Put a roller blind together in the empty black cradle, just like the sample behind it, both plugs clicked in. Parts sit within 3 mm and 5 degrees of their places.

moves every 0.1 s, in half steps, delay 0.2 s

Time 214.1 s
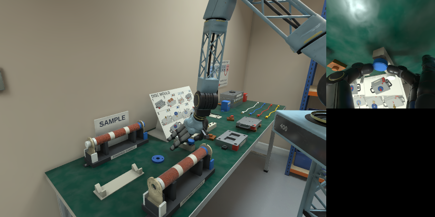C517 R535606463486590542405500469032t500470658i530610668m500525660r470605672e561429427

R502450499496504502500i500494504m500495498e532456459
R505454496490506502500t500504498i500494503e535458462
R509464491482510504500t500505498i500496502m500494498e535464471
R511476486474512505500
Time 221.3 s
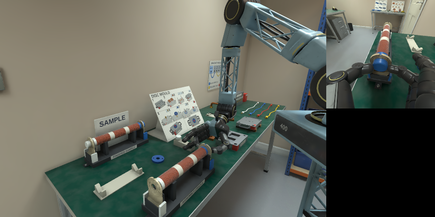C517 R545596420447541426418500558032t500471658i530595676m500526661r470604673e585452466

Rt500508496m500489495
Rt500509496m500488495
Rt500510496m500487494
Rt500508497m500489496
Rt500503499m500496499r500501499
R501500502t500499500m500501500r500501500
R505500506
R513498514t500499500m500501500r500502499
R522496525t500498500m500501500
R528492533503500501500t500496500i500510495m500504500r500507496
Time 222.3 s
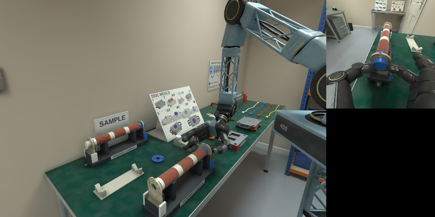C517 R547596423447541426419500558034t500470658i530595676m500527661r470605672e586452466

R525490539506496499500t500495500i500517491m500506499r500511493
R515488542513492499500t500497500i500517490r500512491
R500492542521488497500i500516489r500507494
R487496539526486495500i500513491r500510492
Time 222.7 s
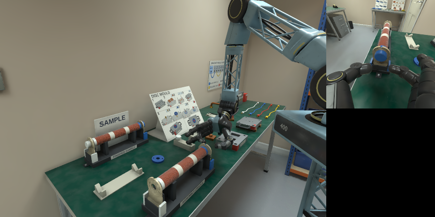C517 R551594430449545427417497556043t500466658i530609668m500532661r470614666e589448465

R475498538531484495500i500509493r500508493e463456449
R473498537532482494500i500505495e462456447
R472498535532482494500i500502498
R472498535532482494500r500505496
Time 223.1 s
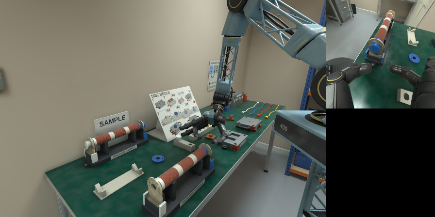C517 R547594439459562433411489544044t500465658i530620661m500533660r470621660e583440455

R472498535534482493500r500505496
R472498535534482493500i500505496
R474498534533482496500
R474500534533482496500i500502498
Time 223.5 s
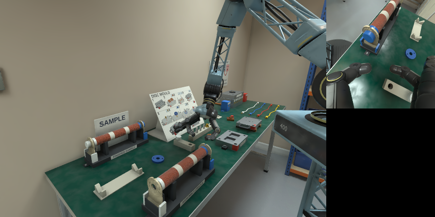C517 R541594447471578445405485528044t500465658i530622659m500533660r470624658e577432445

R472500535532484494500
R471498533534484493500
R471498533534482493500
R473500532532482494500
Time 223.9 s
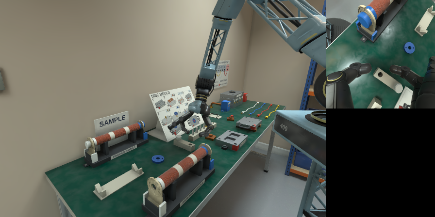C517 R535594456481592465402483510044t500465658i530624657m500533660r470625657e572428436

R474502534533482496500
R476502533535482495500
R475500531534484493500
R473500532534484493500
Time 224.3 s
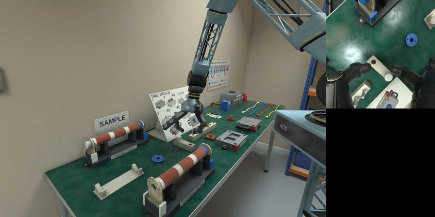C517 R529594464487598486401486493044t500465658i530624657m500533660r470625657e566425427

R476502533532482494500
R476502533533482496500
R477504531532484494500
R479504527531486495500
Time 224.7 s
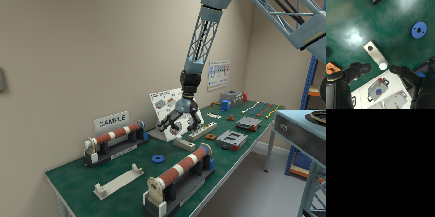C517 R524595471491599505403492479044t500465658i530624657m500533660r470625657e558425418

R484502518522488496500
R491502513516492497500
R495502509510496498500
hold
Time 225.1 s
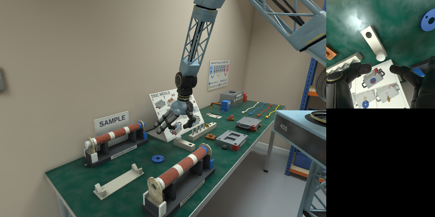C517 R520595476492597521405499470044t500465658i530624657m500533660r470625657e551427411

hold
hold
hold
R500514500
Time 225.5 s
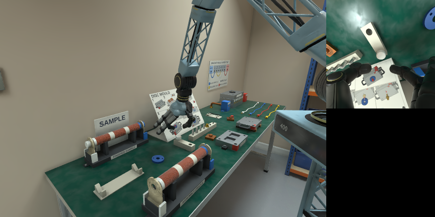C517 R520595476493597523405500469044t500465658i530624657m500533660r470625657e550427410

R500530500
R499546498
R499554498
R501544497501498502500
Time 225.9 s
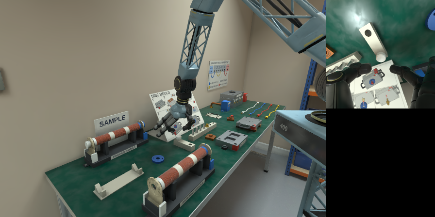C517 R520601476493597523405500470044t500465658i530624657m500533660r470625657e548431413

R500526500
R502510499
hold
hold
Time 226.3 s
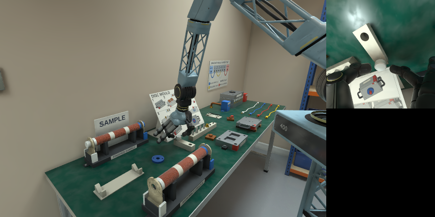C517 R520608476492597523405500469044t500465658i530624657m500533660r470625657e546435418

R500500500
Rt500503500m500498500
Rt500507500m500495500
Rm500495500
Rm500495500
